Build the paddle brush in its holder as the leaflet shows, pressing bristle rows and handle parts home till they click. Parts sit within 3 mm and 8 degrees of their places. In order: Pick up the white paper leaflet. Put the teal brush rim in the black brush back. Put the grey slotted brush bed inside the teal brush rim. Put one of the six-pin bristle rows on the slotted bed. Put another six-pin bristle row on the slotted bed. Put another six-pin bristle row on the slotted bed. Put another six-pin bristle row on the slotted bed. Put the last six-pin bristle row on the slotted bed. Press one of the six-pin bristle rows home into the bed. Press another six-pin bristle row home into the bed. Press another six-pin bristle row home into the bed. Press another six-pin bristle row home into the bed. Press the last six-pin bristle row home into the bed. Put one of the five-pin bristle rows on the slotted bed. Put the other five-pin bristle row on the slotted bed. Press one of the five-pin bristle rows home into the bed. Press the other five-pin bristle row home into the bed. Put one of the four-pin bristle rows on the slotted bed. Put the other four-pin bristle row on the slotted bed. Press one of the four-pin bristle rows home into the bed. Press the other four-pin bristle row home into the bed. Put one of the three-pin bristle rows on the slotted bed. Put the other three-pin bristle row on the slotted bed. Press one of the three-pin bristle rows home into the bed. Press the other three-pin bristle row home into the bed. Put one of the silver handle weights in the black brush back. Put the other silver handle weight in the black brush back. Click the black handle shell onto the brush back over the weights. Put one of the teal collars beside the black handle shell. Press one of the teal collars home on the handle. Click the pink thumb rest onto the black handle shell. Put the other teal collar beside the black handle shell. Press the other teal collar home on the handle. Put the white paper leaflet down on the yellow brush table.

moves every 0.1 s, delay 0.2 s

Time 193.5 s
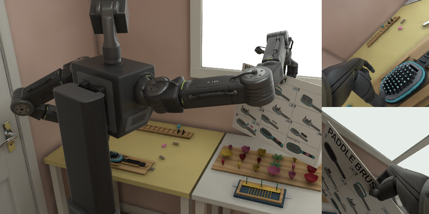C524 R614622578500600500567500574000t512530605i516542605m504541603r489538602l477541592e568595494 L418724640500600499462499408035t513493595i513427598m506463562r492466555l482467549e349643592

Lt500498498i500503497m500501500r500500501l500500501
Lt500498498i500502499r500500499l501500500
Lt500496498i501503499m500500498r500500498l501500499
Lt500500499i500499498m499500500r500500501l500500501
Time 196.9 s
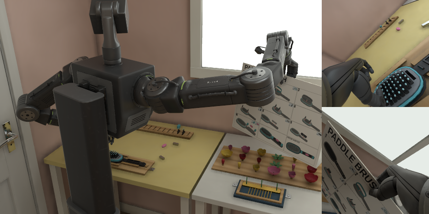C524 R614622578500600500567500574000t512530605i516542605m504541603r489538602l477541592e568595494 L425728640500600500462500408028t513489591i513432591m505464562r492466556l482467550e353650593

L526500487
L525500488
L518502491
L510505495
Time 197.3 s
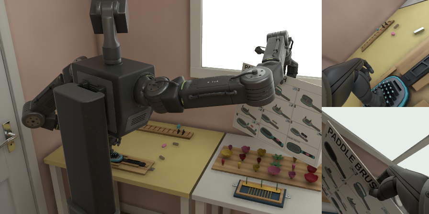C524 R614622578501600500567500574000t512530605i516542605m504541603r489538602l477541592e568595494 L434728636500600500462500408028t513489591i513432591m505464562r492466556l482467550e357657591

L503507498
L500507500
L499507500
L499506500
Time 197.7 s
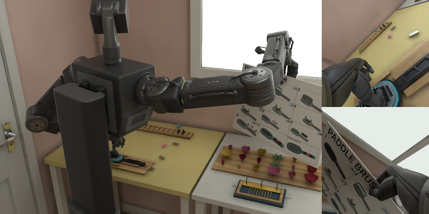C524 R614622578500600500567500574000t512530605i516542605m504541603r489538602l477541592e568595494 L438730634500600500462500408028t513489591i513432591m505464562r492466556l482467550e361661589

hold
L498506500
hold
hold
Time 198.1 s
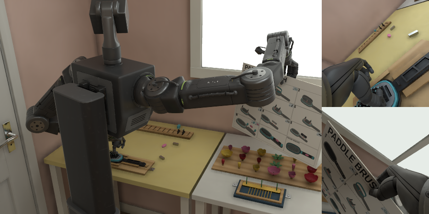C524 R614622577500600500567500574000t512530605i516542605m504541603r489538602l477541592e568595494 L439731634500600499462499408028t513489590i513432591m505464562r492466556l482467550e361662590

hold
hold
L497500500
L497496500
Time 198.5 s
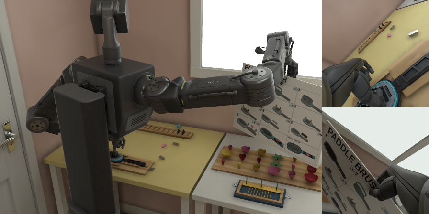C524 R614622578500600500567500574000t512530605i516542605m504541603r489538602l477541592e568595494 L439731634500600499462499408028t513488590i513432591m505464562r492466556l482467550e361662590

L498493500t501502500
L498489500e496495503
L498482500t500501500
L499477500t499500500
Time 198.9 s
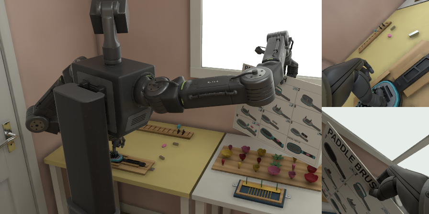C524 R614622578500600500567500574000t512530605i516542605m504541603r489538602l477541592e568595494 L438730635500600499462499408029t513489591i513432591m505464562r492466556l482467550e361662590

L499481500t499499500
L499489499
hold
hold
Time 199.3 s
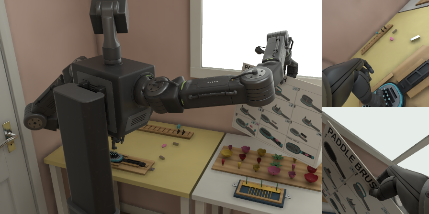C524 R614622578500600500567500574000t512530605i516542605m504541603r489538602l477541592e568595494 L438723635500600500462500408029t513489591i513432591m505464562r492466556l482467550e359659591

hold
hold
L499500500t501501502i500498504
Lt502507510i499491511
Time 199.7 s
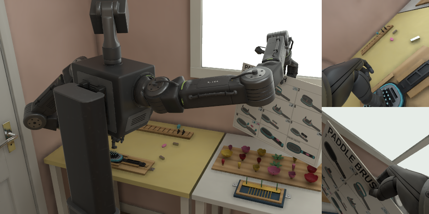C524 R614622578500600500567500574000t512530605i516542605m504541603r489538602l477541592e568595494 L438723634500600500462500408028t513489591i513432591m505464562r492466556l482467550e359659591

Lt501514513i499483512
Lt499518509i500485507
Lt499513503i501490501
Lt500508500
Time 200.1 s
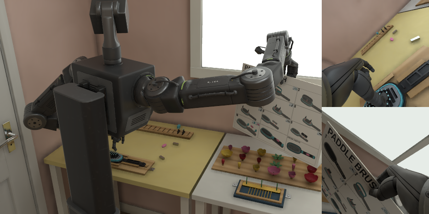C524 R614622578500600500567500574000t512530605i516542605m504541603r489538602l477541592e568595494 L438723634500600500462500408046t514499603i512417604m505464562r492466556l482467550e359659591

Lt500503500
Lt499502500
hold
L501500501t500498501i500507502
